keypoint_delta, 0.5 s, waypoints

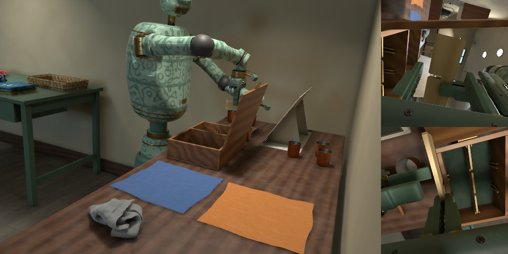R 238 308 1538, 0 100 0, -45 0 -89, 4. L 284 321 1546, -44 -1 -90, 0 -100 1, 64. Base. Camera 516, 2 28 96, 100 -7 0

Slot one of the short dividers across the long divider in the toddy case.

R464510447495500496503500502 L509493556538541475524538508
